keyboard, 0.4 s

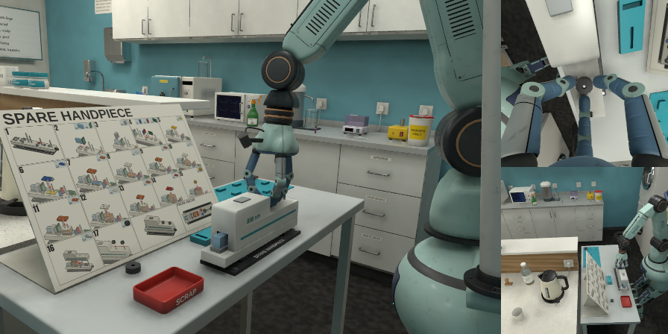R 50 233 783, -6 100 -8, -25 6 97, 29, tips 0 -23 147, 20 11 147, -19 11 146. Base. Camera 327, 1 22 98, 100 -4 0

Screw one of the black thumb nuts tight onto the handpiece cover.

> a1 f4 i1 q19 j1 x21 thumb 0 6 -2 index -5 -3 -2 middle 5 -4 -2
